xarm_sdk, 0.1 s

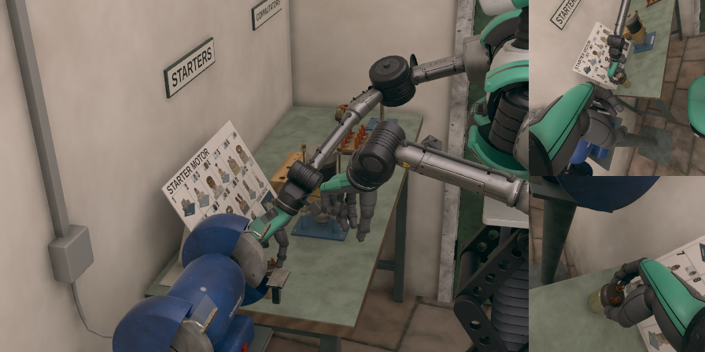R 519 127 75, 0 1 -100, 77 63 0, 38, tips 15 21 124, 25 73 125, 6 74 126, -9 40 60, -21 40 54. L 273 370 343, 0 -1 -100, -64 77 -1, 24, tips 15 -27 124, 23 -67 125, 6 -66 125, -10 -41 66, -21 -39 60. Base. Camera 74 1404 956, 29 -85 -44, -95 -30 -5
right.set_servo_cartesian([518.5, 126.8, 75.3, 179.9, -0.3, 129.2])
right.set_gripper_position(337)
right.move_thumb(15.1, 20.8, 124.2)
right.move_index(24.5, 73.4, 125.1)
right.move_middle(5.6, 74.4, 125.8)
right.move_ring(-9.5, 40.4, 59.9)
right.move_little(-21.1, 39.9, 53.8)
left.set_servo_cartesian([272.9, 370.4, 343.2, -179.6, -0.1, -140.0])
left.set_gripper_position(216)
left.move_thumb(14.7, -27.4, 124.0)
left.move_index(23.4, -67.2, 125.0)
left.move_middle(6.2, -66.5, 124.7)
left.move_ring(-9.8, -40.5, 66.0)
left.move_little(-21.1, -39.2, 59.8)
base.move(0.0, 0.0, 0.0)

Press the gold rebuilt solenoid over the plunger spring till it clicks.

right.set_servo_cartesian([518.7, 126.4, 90.0, 179.9, -0.4, 129.2])
right.set_gripper_position(204)
right.move_thumb(19.4, 60.3, 108.5)
right.move_index(21.6, 51.6, 119.0)
right.move_middle(5.2, 51.4, 117.3)
right.move_ring(-9.5, 40.5, 58.1)
right.move_little(-21.1, 40.8, 52.2)
left.set_servo_cartesian([273.1, 370.4, 343.2, -179.6, -0.1, -140.0])
left.set_gripper_position(217)
left.move_thumb(14.5, -27.3, 124.0)
left.move_middle(6.2, -66.6, 124.7)
left.move_little(-20.8, -39.2, 59.9)
